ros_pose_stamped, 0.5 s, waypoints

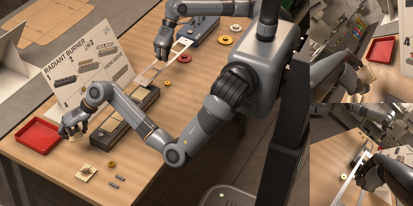R 510 -177 949, 0 0 -100, 5 100 0, 6, tips 17 35 123, 24 58 125, 6 57 124, -14 43 56. L 601 372 935, 1 0 -100, -68 -73 -1, 49, tips 16 -13 124, 26 -79 125, 6 -79 125, -14 -42 56. Camera -266 1338 2277, 35 -64 -69, -88 -48 0
right_pose: {position: {x: 0.5102, y: -0.1773, z: 0.9492}, orientation: {x: 0.026, y: 1.000, z: 0.002, w: 0.001}}
right_gripper: {position: 0.0056}
right_thumb: {thumb_x: 0.0170, thumb_y: 0.0352, thumb_z: 0.1230}
right_index: {index_x: 0.0245, index_y: 0.0579, index_z: 0.1247}
right_middle: {middle_x: 0.0056, middle_y: 0.0567, middle_z: 0.1239}
right_ring: {ring_x: -0.0136, ring_y: 0.0434, ring_z: 0.0561}
left_pose: {position: {x: 0.6008, y: 0.3722, z: 0.9350}, orientation: {x: -0.930, y: 0.368, z: -0.007, w: 0.001}}
left_gripper: {position: 0.0492}
left_thumb: {thumb_x: 0.0164, thumb_y: -0.0131, thumb_z: 0.1236}
left_index: {index_x: 0.0264, index_y: -0.0788, index_z: 0.1250}
left_middle: {middle_x: 0.0056, middle_y: -0.0788, middle_z: 0.1246}
left_ring: {ring_x: -0.0135, ring_y: -0.0424, ring_z: 0.0561}

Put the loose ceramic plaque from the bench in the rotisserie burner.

right_pose: {position: {x: 0.5098, y: -0.1771, z: 0.9508}, orientation: {x: 0.026, y: 1.000, z: 0.001, w: 0.002}}
right_gripper: {position: 0.0000}
right_thumb: {thumb_x: 0.0190, thumb_y: 0.0632, thumb_z: 0.1110}
right_index: {index_x: 0.0235, index_y: 0.0421, index_z: 0.1175}
right_middle: {middle_x: 0.0056, middle_y: 0.0407, middle_z: 0.1142}
right_ring: {ring_x: -0.0135, ring_y: 0.0434, ring_z: 0.0560}
left_pose: {position: {x: 0.5533, y: 0.1811, z: 0.9368}, orientation: {x: -0.785, y: 0.620, z: -0.008, w: 0.000}}
left_gripper: {position: 0.0347}
left_thumb: {thumb_x: 0.0173, thumb_y: -0.0264, thumb_z: 0.1215}
left_index: {index_x: 0.0265, index_y: -0.0718, index_z: 0.1244}
left_middle: {middle_x: 0.0056, middle_y: -0.0712, middle_z: 0.1226}
left_ring: {ring_x: -0.0134, ring_y: -0.0424, ring_z: 0.0560}
